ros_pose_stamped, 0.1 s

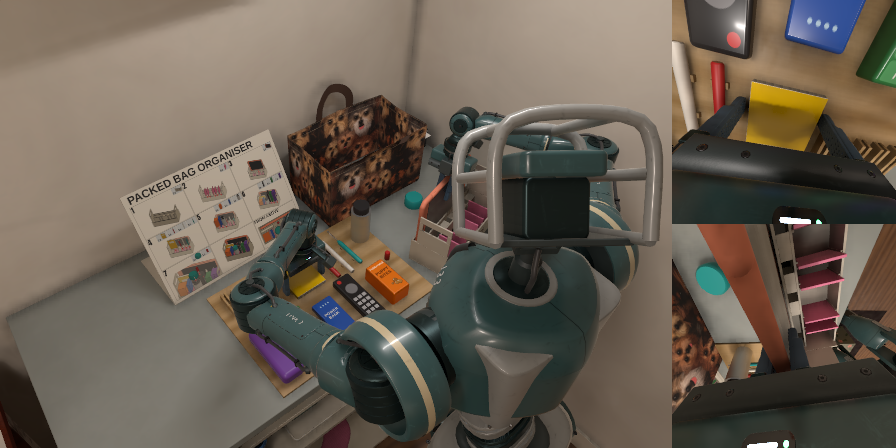R 483 -335 153, -7 20 -98, -95 -32 1, 14. L 536 74 20, 0 0 -100, -9 100 0, 102. Base. Camera -213 490 1102, 58 -40 -72, -56 -83 1
right_pose: {position: {x: 0.4833, y: -0.3351, z: 0.1535}, orientation: {x: -0.807, y: 0.581, z: 0.090, w: 0.061}}
right_gripper: {position: 0.0139}
left_pose: {position: {x: 0.5360, y: 0.0741, z: 0.0202}, orientation: {x: -0.045, y: 0.999, z: 0.002, w: 0.001}}
left_gripper: {position: 0.1021}
base: {forward: 0.0000, left: 0.0000, turn_left: 0.000}

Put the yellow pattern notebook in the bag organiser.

right_pose: {position: {x: 0.4833, y: -0.3351, z: 0.1544}, orientation: {x: -0.807, y: 0.580, z: 0.089, w: 0.061}}
right_gripper: {position: 0.0249}
left_pose: {position: {x: 0.5357, y: 0.0748, z: 0.0201}, orientation: {x: -0.045, y: 0.999, z: 0.002, w: 0.001}}
left_gripper: {position: 0.0642}
base: {forward: -0.0001, left: 0.0000, turn_left: 0.000}
